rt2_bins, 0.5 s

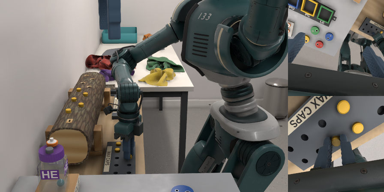R 342 30 32, 1 0 -100, -54 -84 -1, 17. L 415 347 482, 0 0 -100, 6 -100 0, 110. Base. Camera 465 975 571, -17 -93 -34, -98 18 0

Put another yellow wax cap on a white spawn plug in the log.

0 131 119 159 128 128 128 235 128 128 128 128 128 128 0 128 128 128
